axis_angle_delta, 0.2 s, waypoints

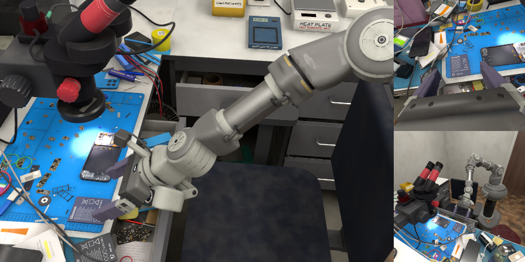R 643 356 70, 54 55 -64, 71 -70 0, 94. Camera 159 519 727, 55 -45 -71, -63 -78 0

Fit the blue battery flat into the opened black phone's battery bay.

position: 0.0 -0.1 -0.6; rotation: -0.19 -0.28 0.94 0.1
